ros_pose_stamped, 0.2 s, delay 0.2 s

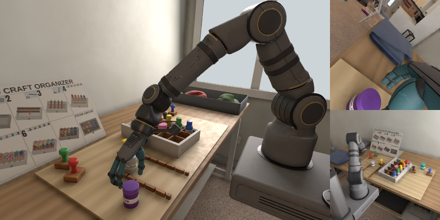R 399 328 95, 0 0 -100, 18 98 0, 54, tips 13 6 104, 18 72 105, 3 73 105. Base. Camera 121 638 421, 48 -82 -32, -86 -52 4
pose: {position: {x: 0.3988, y: 0.3284, z: 0.0948}, orientation: {x: -0.092, y: -0.996, z: 0.001, w: 0.000}}
gripper: {position: 0.0540}
thumb: {thumb_x: 0.0131, thumb_y: 0.0060, thumb_z: 0.1044}
index: {index_x: 0.0175, index_y: 0.0725, index_z: 0.1055}
middle: {middle_x: 0.0035, middle_y: 0.0726, middle_z: 0.1051}
base: {forward: 0.0000, left: 0.0000, turn_left: 0.000}

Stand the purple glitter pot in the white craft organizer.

pose: {position: {x: 0.3995, y: 0.3270, z: 0.0662}, orientation: {x: -0.092, y: -0.996, z: 0.001, w: 0.000}}
gripper: {position: 0.0545}
thumb: {thumb_x: 0.0132, thumb_y: 0.0057, thumb_z: 0.1044}
index: {index_x: 0.0175, index_y: 0.0726, index_z: 0.1055}
middle: {middle_x: 0.0035, middle_y: 0.0728, middle_z: 0.1051}
base: {forward: 0.0001, left: 0.0001, turn_left: 0.000}
